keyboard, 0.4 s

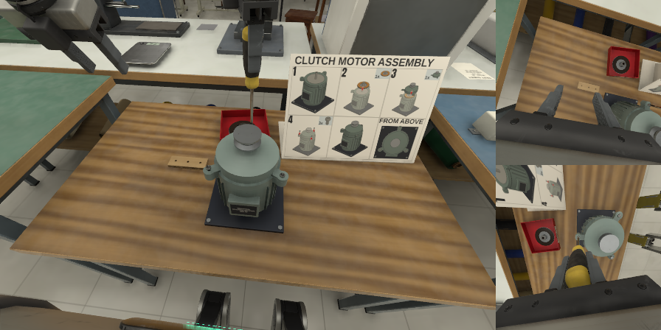R 8 155 367, 0 100 0, 15 0 -99, 29. L -272 171 384, 3 91 40, 100 0 -8, 56. Base. Head 6 51. Camera 489, 0 78 63, 100 0 0

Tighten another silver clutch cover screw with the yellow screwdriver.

R> r1 q47 x28
